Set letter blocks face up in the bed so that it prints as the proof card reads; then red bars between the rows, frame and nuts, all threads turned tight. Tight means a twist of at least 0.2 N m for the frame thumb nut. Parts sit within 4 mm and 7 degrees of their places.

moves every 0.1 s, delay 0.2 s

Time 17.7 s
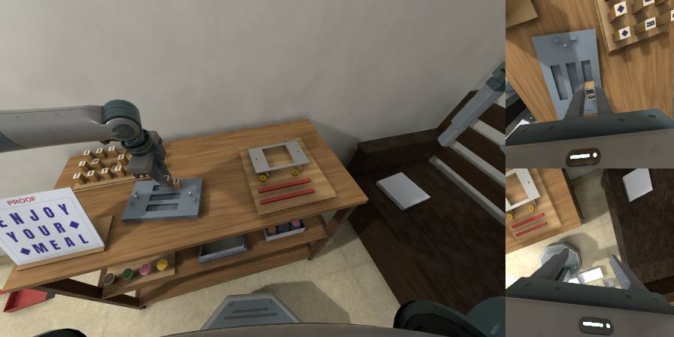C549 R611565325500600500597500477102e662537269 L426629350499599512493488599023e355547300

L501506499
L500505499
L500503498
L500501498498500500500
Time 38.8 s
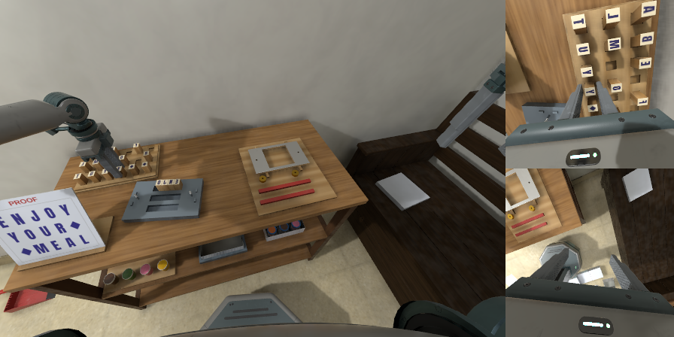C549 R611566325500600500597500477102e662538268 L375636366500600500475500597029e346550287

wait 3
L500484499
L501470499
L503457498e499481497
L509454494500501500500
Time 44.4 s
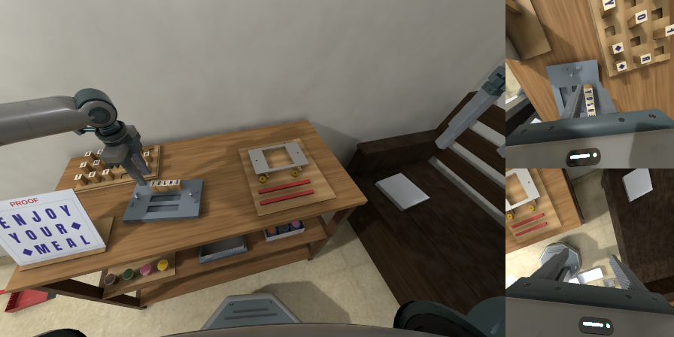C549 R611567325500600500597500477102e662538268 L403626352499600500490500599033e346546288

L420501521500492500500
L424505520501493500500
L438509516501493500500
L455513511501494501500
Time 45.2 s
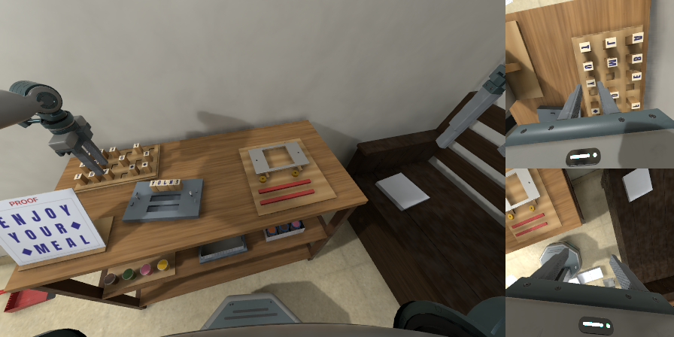C549 R611566325500600500597500477102e662538268 L364628363500600500475500597038e343548281

hold
hold
hold
L500508499500500500497
L500516499500500500493
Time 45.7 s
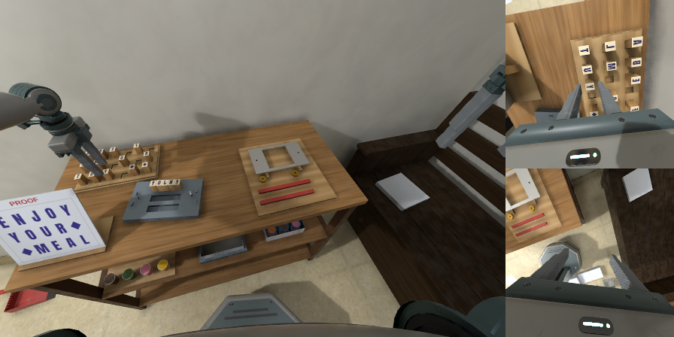C549 R611567325500600500597500477102e662538268 L364628363500600500474500597041e343548281

L500522499
L500522499
L500516500
L500508499
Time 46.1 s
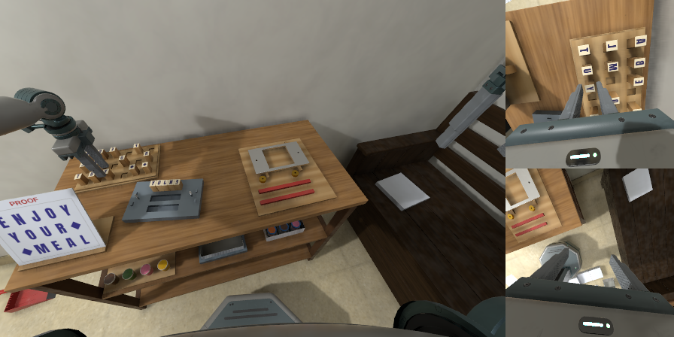C549 R611567325500600500597500477102e662538268 L364634363500600500474500597034e343550282

hold
L500500499500500500481
hold
hold
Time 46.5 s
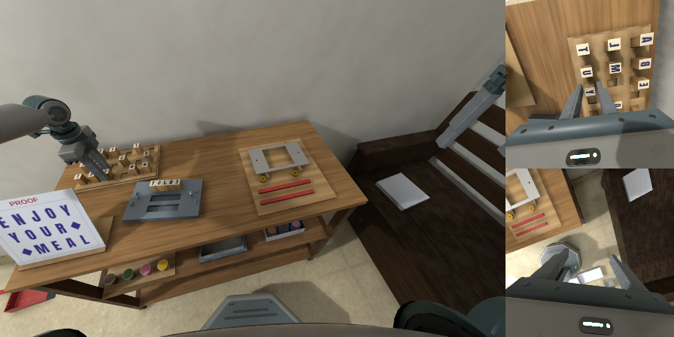C549 R611567325500600500597500477102e662538268 L364637363500600500475500597034e343551282

hold
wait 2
L500484499e500492501
L501469499e500486499
L504456498
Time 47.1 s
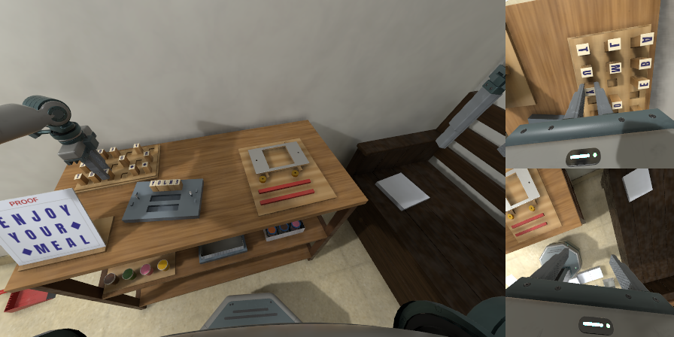C549 R611567325500600500597500477102e662538268 L364637363500600500475500597023e343551282

L511453495500501500500
L529459489501502500500
L548470483502504501500
L565482476503506501500e501492501
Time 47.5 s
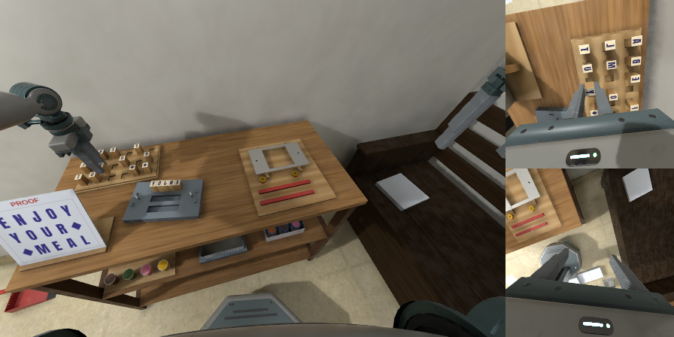C549 R611567325500600500597500477102e662538268 L366624362500600501475499597023e342546280

L575491472504507500500e503493505
L580497470504507500500
L583500469504507500500
L584501470503507500500
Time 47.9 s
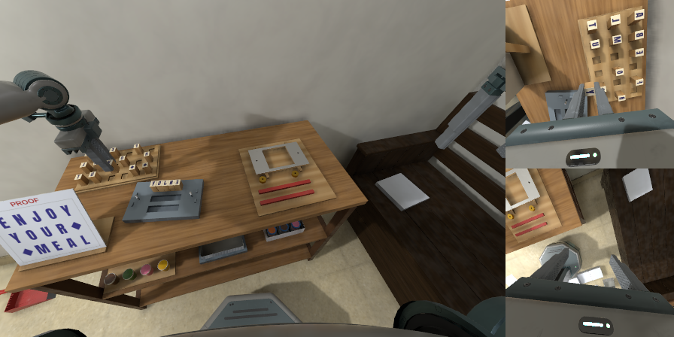C549 R611567325500600500597500477102e662538268 L386619355498600505481495598023e343544281

L583502470503507499500
L577505472503506499500e523497537
L568510475503506499500
L550516481
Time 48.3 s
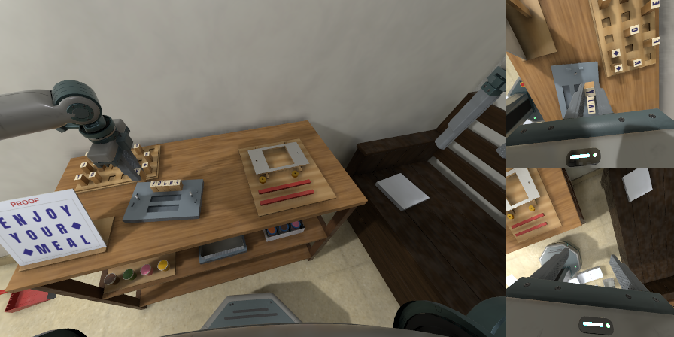C549 R611567325500600500597500477102e662538268 L413619346498600509489491599023e348543290

L533521488
L518525493
L509526497
L504519498
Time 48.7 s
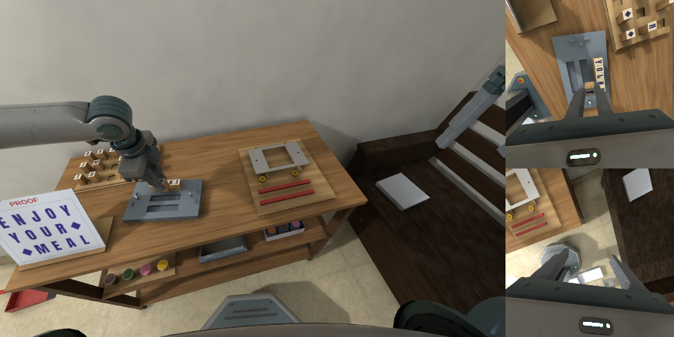C549 R611567325500600500597500477102e662538268 L429624341498599511493488599023e353545299

hold
hold
hold
hold
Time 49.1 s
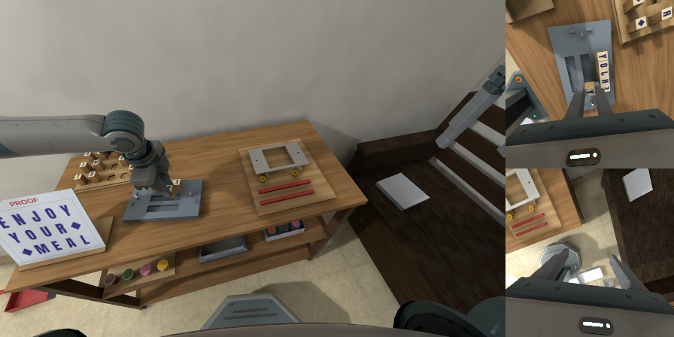C549 R611567325500600500597500477102e662538268 L431630340499599511493489599023e354548300

hold
L501501499
L502503499501500500500
L503505499
L503506499
L503506499
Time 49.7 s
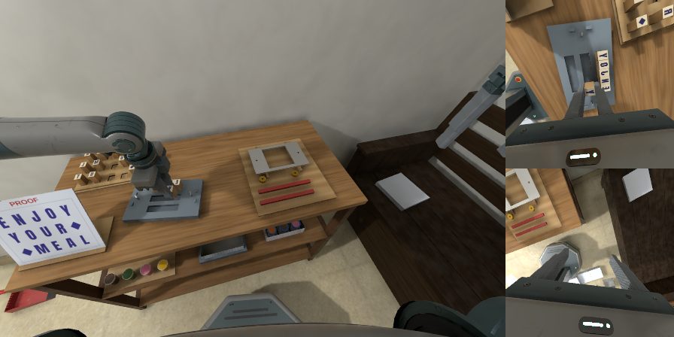C549 R611567325500600500597500477102e662538268 L431631340499599512493488599023e355548300

L501506499
L500505499
L500504498
L500502497498500500500
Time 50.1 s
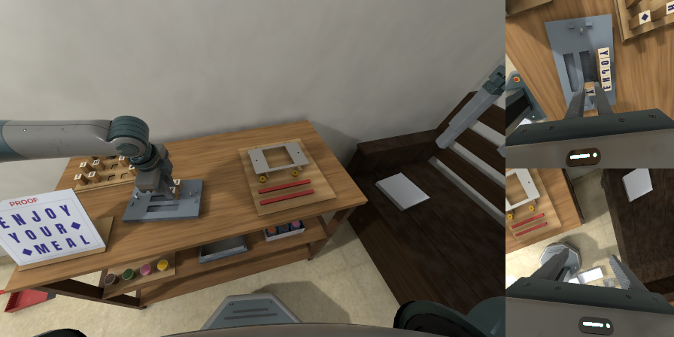C549 R611567325500600500597500477102e662538268 L432633340499599512493488599023e355550301

L500501498495500500500
L499501500492500500500
L499501501490500500500
L500503501492500499500
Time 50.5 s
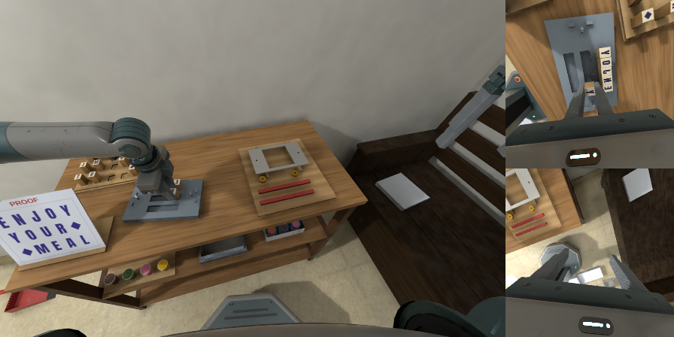C549 R611567325500600500597500477102e662538268 L432634340499600509493491599023e356550302

L501504500495500499500
L501505500
L501504500
L501503500
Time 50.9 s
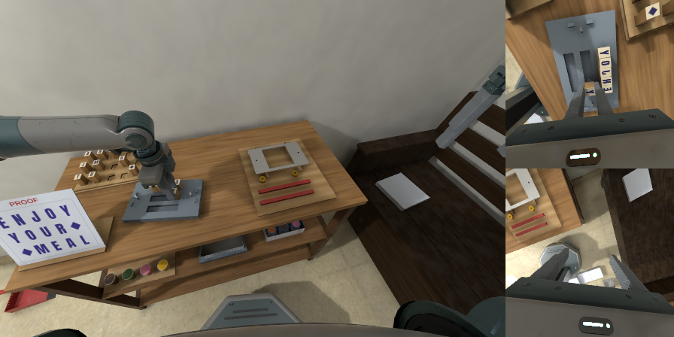C549 R611567325500600500597500477102e662538268 L432635341499600500493500600023e358550304

hold
L500501499
hold
hold
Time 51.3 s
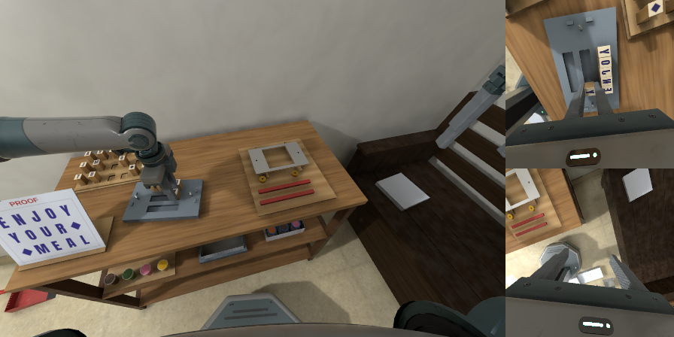C549 R611567325500600500597500477102e662538268 L433636341500600500493500600023e358551305

L500500499500500500510
L500500499500500500506
hold
hold
L499497499
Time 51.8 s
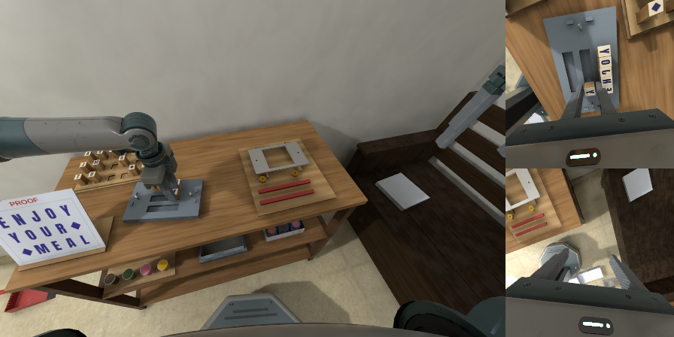C549 R611567325500600500597500477102e662538268 L433636341499600500493500600029e358551305

L499486499
L498475500e498484498
L491469505
L480470511500498500503
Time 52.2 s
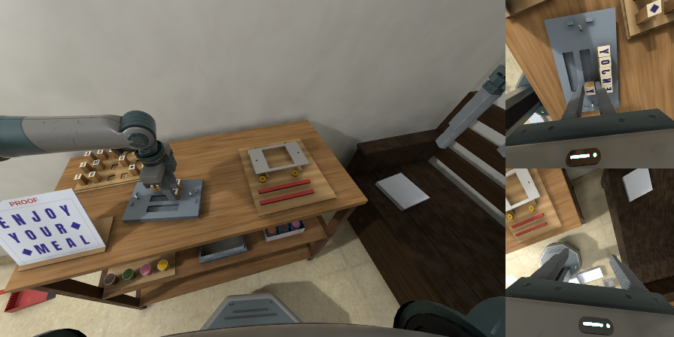C549 R611567325500600500597500477102e662538268 L433633341500600500493500600029e358549304

L463477522500497500500
L449485531500496500503
L438492538500495500500
L433496541500494500500
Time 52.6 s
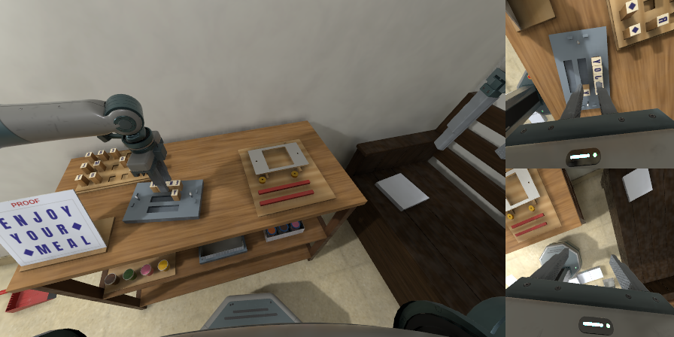C549 R611568325500600501597500477102e662538268 L423626347500600500490500600033e354546299

L431498542500494500500e491499487
L431499542501494500504
L430499543501494501500
L431499543501495501500
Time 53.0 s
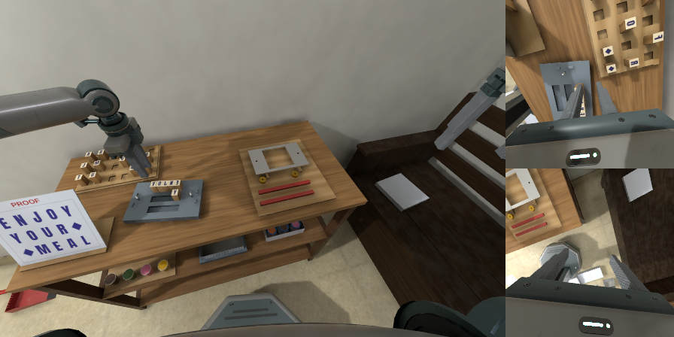C549 R611567325500600500597500477102e662538268 L402625361501600499484501599037e350545294

L432502541501495501500
L438506538501495501503
L451511530501495501500
L465514521e509506513
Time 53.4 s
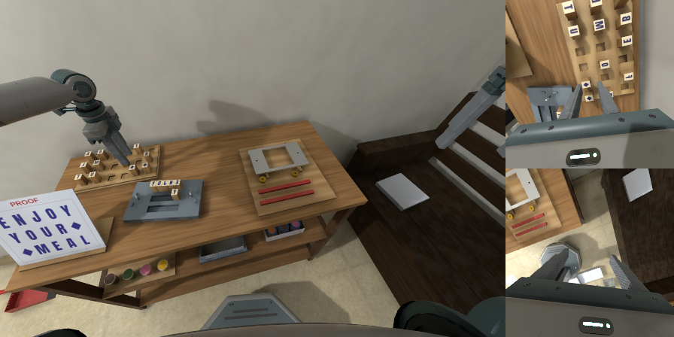C549 R611567325500600501597500477102e662538268 L380625375501600499478501598040e351547295

L480511512
L491506505501499501500
hold
hold
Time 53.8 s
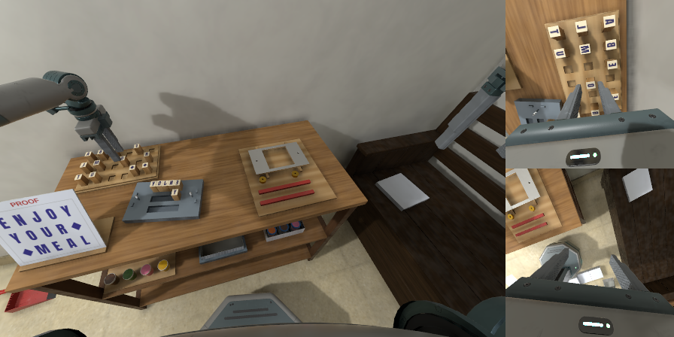C549 R611567325500600501597500477102e662538268 L371629380500600499475501597040e353548298

hold
L500508500500500500497
L500517500500500500494
L500523500
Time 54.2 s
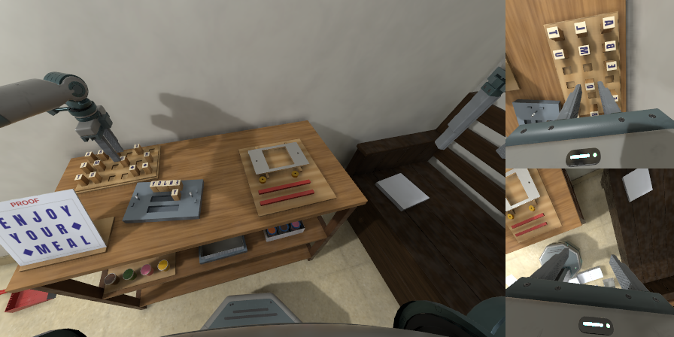C549 R611567325500600500597500477102e662538268 L371630380500600500475500597037e353549298

L500522499
L500515499
hold
hold
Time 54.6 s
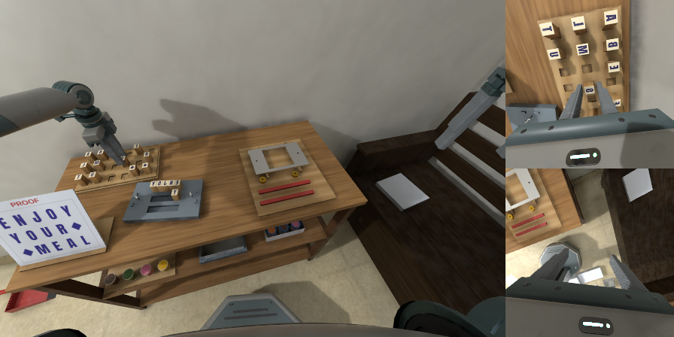C549 R611567325500600500597500477102e662538268 L371637380500600499475501597034e354552299

L500500499501500500481
hold
hold
hold
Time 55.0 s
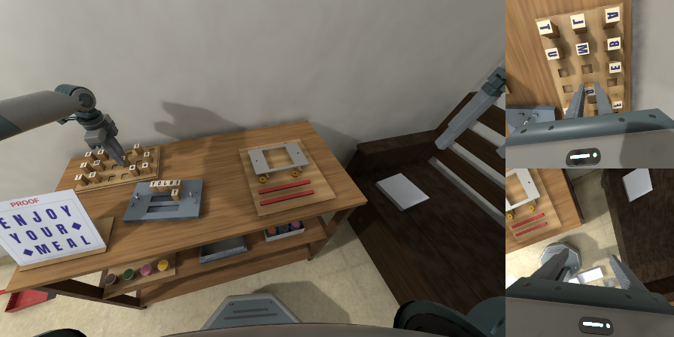C549 R611567325500600500597500477102e662538268 L371638380500600500475500597023e353553298

hold
L500499499500500500490
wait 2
L500484499
L500469499
Re499498502 L503456497e499480498
L508454492
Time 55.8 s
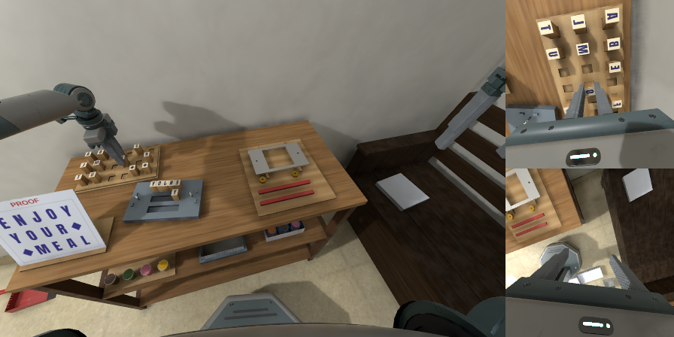C549 R611567325500600500597500477102e662538268 L371634380500600500475500597023e353551298

L523460481501502501500
L538470470502504501500
L553482459503506500500
L562491452503507500500e488494481
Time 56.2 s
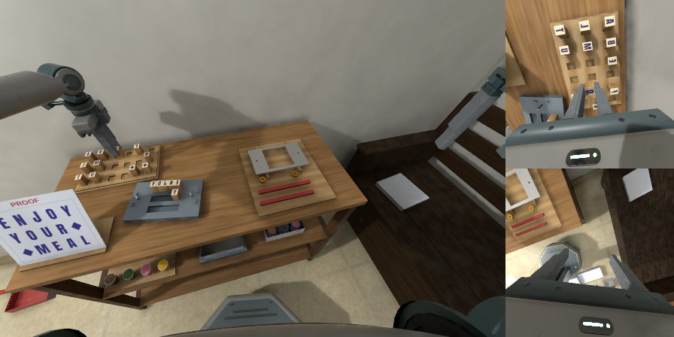C549 R611567325500600500597500477102e662538268 L377621376499600502476498597023e350545294

L567497447503507500500e492496487
L569499446503507500500e495497492
L569501445503507499500e499498498
L568502447503507499500
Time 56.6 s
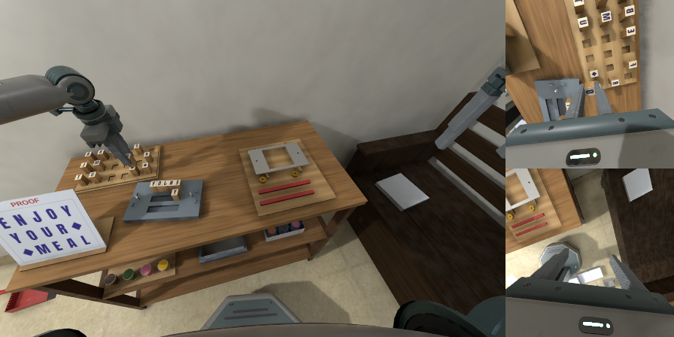C549 R611567325500600500597500477102e662538268 L398619361498600507484493598023e347543289

L563506451503506499500
L556510457503506499500
L542517469
L528522480
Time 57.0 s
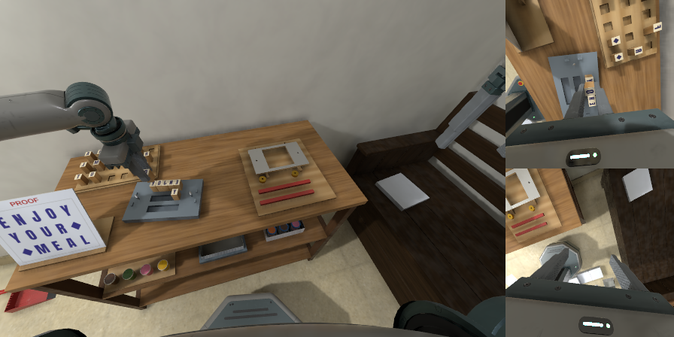C549 R611567325500600500597500477102e662538268 L418620345498599511491489599023e348543291

L516526489
L508525495
L504518498
hold
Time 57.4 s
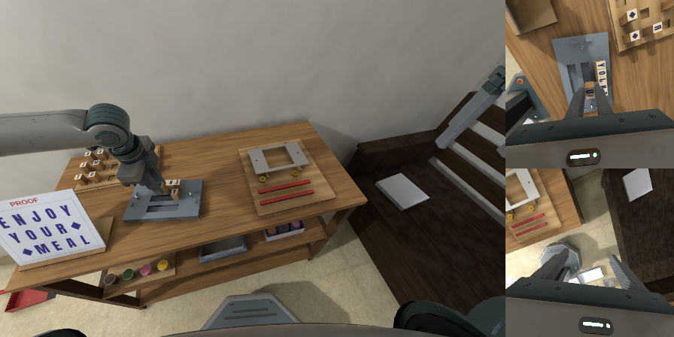C549 R611567325500600500597500477102e662538268 L426628340499599512493488599023e351547295

L500503499
hold
hold
hold
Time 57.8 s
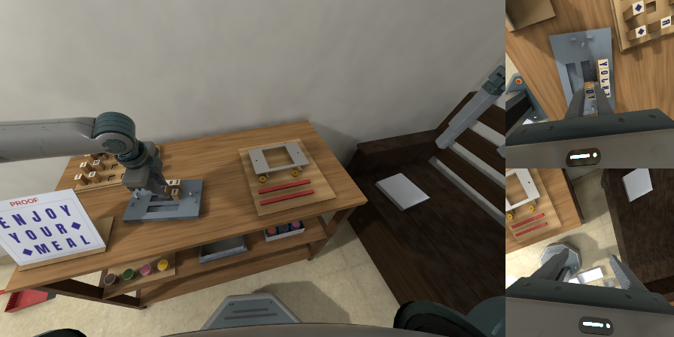C549 R611567325500600500597500477102e662538268 L426630340500599512493488599023e351548295

hold
L500500499
L502502499500500501500
L503504499
L504505499
L504506499
L503506499
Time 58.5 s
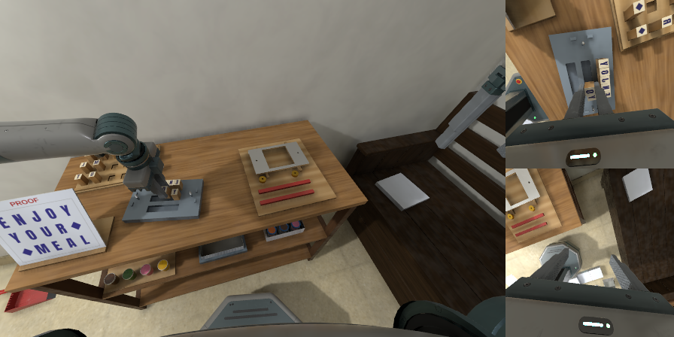C549 R611567325500600500597500477102e662538268 L427631340499599512493488599023e352549297

L501506499
L500505498
hold
L500501498498500500500
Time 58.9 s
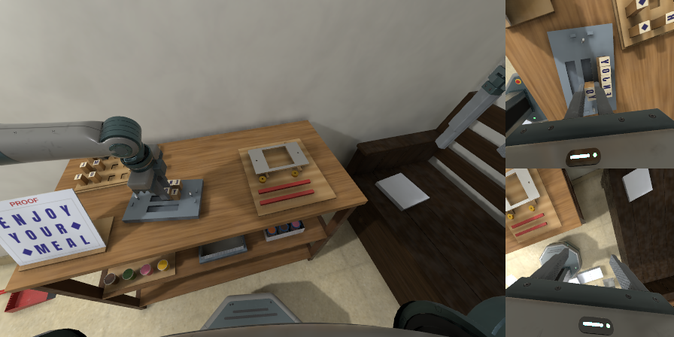C549 R611567325500600500597500477102e662538268 L428633340499599512493488599023e353550298

L500500499494500500500
L499501500491500500500
L500502501490500499500e507497510
L500503500493500499500
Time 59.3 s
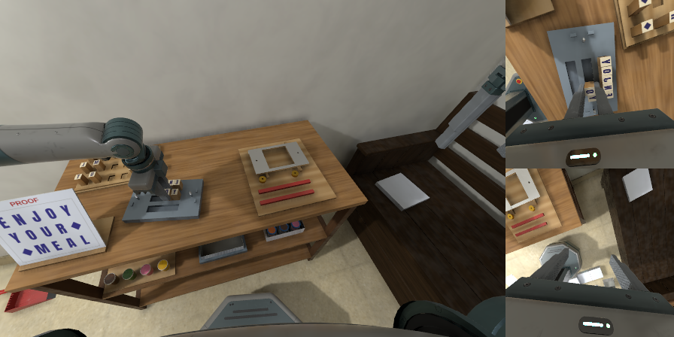C549 R611567325500600500597500477102e662538268 L428634340499600508493492599023e354550299

L501504500
L501505500
L501505500
hold
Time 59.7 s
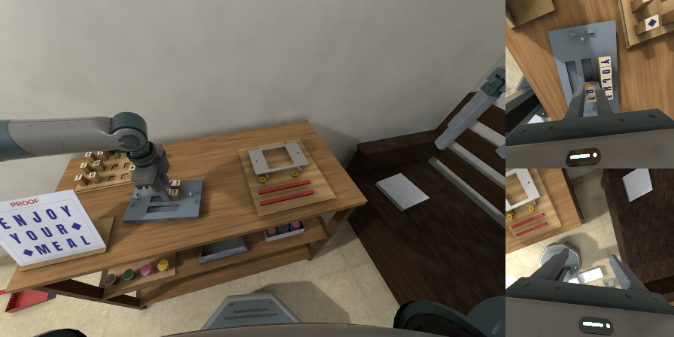C549 R611568325500600500597500477102e662538268 L428636340499600500493500600023e355551301

hold
hold
L499500499500500500510
L499500499500500500506
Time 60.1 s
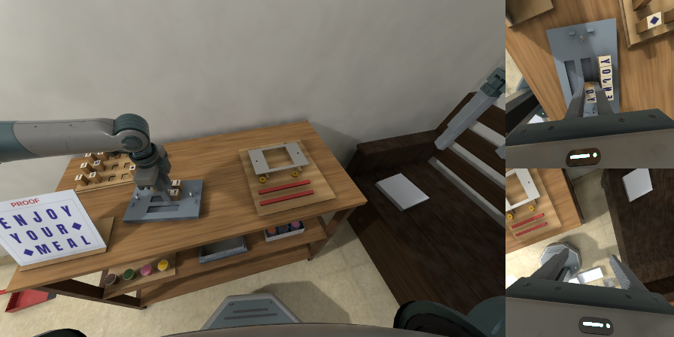C549 R611568325500600500597500477102e662538268 L428637341499600500493500600023e355551301

hold
hold
L500494499
L500482499
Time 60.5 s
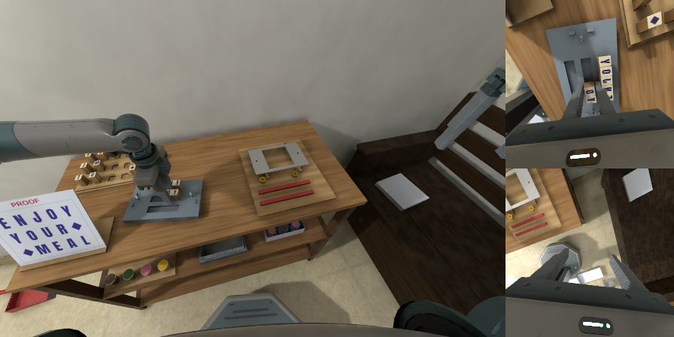C549 R611568325500600500597500477102e662538268 L428637341499600500493500600029e355551301

L495472500
L485467503500499500500
L469471507500498500503
L449479513500496500500
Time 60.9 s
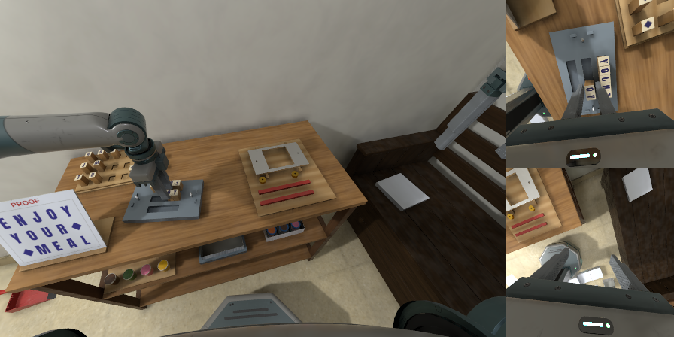C549 R611568325500600500597500477102e662538268 L427630341499600500493500600029e354548299

L433488516500495500500e474495461
L422494519500494500500e475498460
L419497520500494500504e479501464
L418498520500494500500e482501467
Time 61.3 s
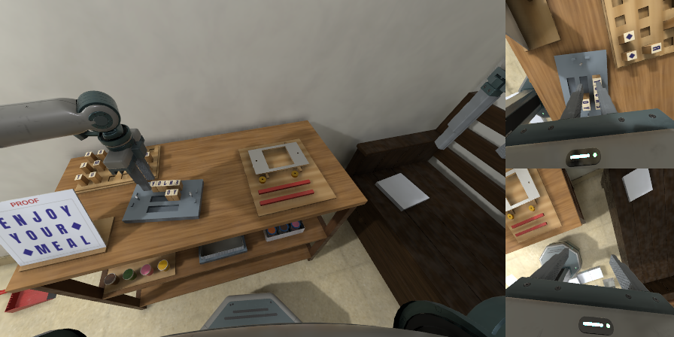C549 R611567325500600500597500477102e662538268 L408624346500600500488500599032e347545288

L417500520501495500500e487501474
L417500520501495501500
L418501520501495501503
L420503520501495501500
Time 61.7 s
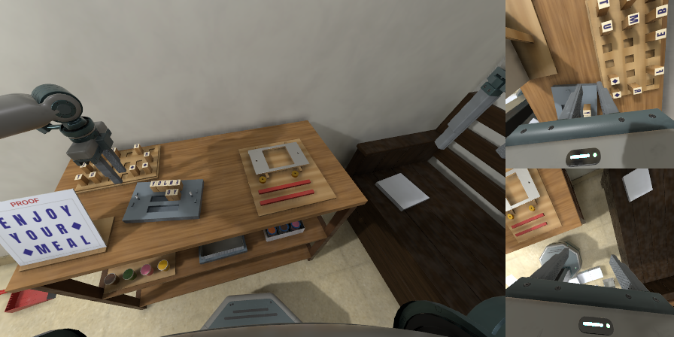C549 R611567325500600500597500477102e662538268 L381624353501600500482500598036e342545278

L429507517500495501500
L445512513500495501500
L463513509
L481510505
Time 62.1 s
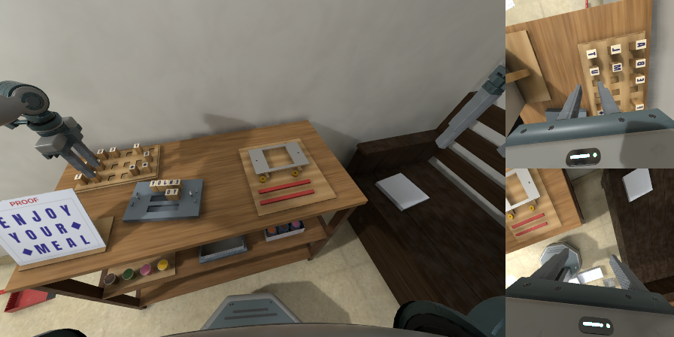C549 R611567325500600501597500477102e662538268 L358626359501600499476501597039e341547276

L492504502
L498501500
L500500499501500501500
hold
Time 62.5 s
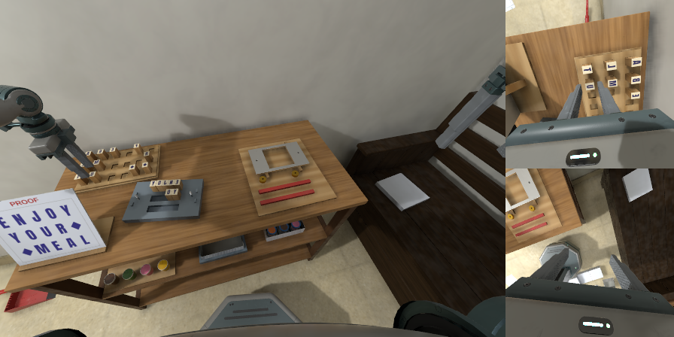C549 R611567325500600500597500477102e662538268 L353629360500600500475500597039e341548277

hold
L501508500
L501516500500500500495e503503506
L501522499e503505506
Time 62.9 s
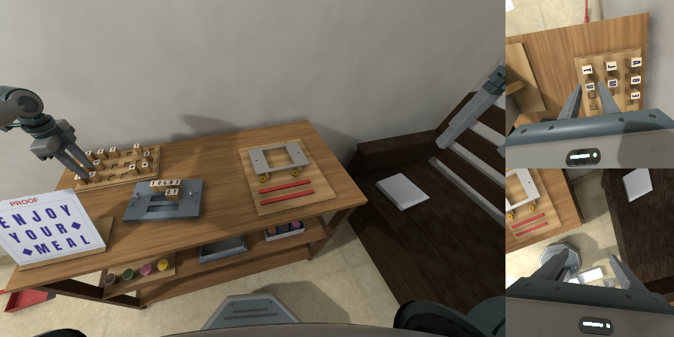C549 R611567325500600500597500477102e662538268 L353629360500600500475500597039e341549277

L500522499e502504504
L500515499e502505504
L500508499
hold
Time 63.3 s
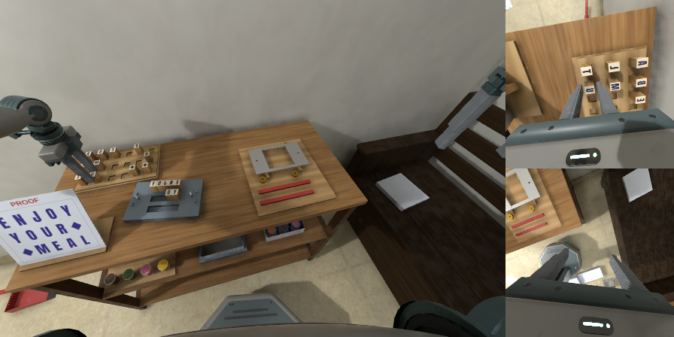C549 R611567325500600500597500477102e662538268 L353637360500600500475500597034e341550278

L500500499500500500481
hold
hold
hold
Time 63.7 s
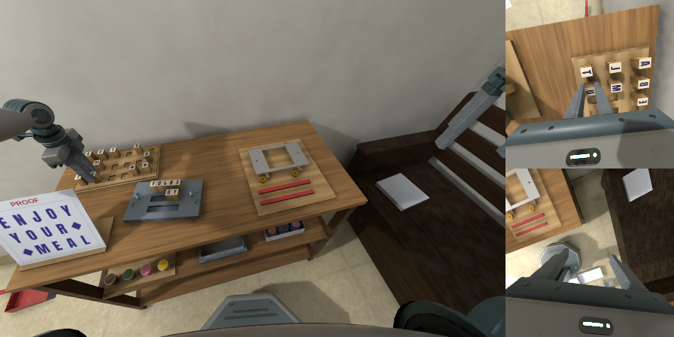C549 R611567325500600500597500477102e662538268 L353638360500600500475500597023e341551278

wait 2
L500483499
L501468499
L504456498
L512453495
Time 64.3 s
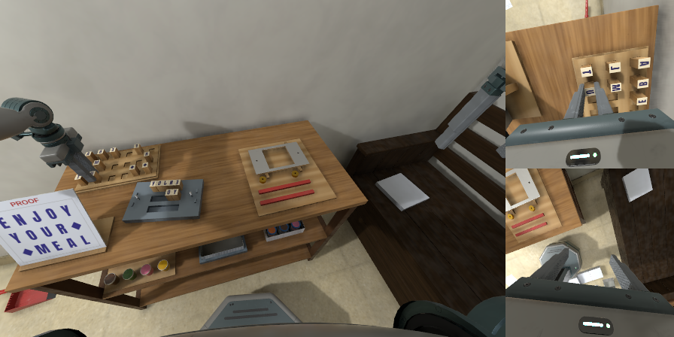C549 R611567325500600500597500477102e662538268 L353634360500600500475500597023e341550277

L530460490502502500500
L549470484503504500500e497489492
L566482478503506501500e498491494
L577491474503507500500e501495502
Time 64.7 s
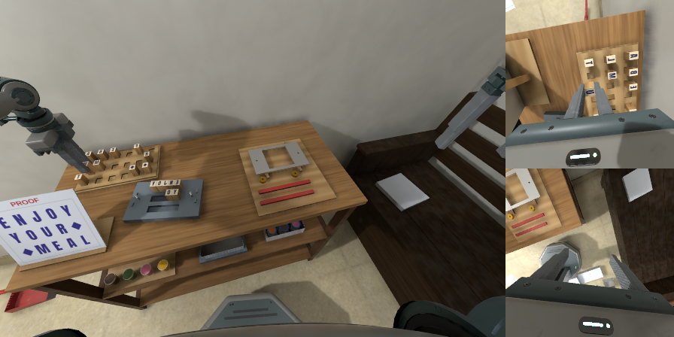C549 R611567325500600500597500477102e662538268 L361621358499600502477498597023e340546274

L583498473503507500500e504497509
L585500472504507500500e506497514
L585501472504507500500e510497522
L584501472504507499500e514497528
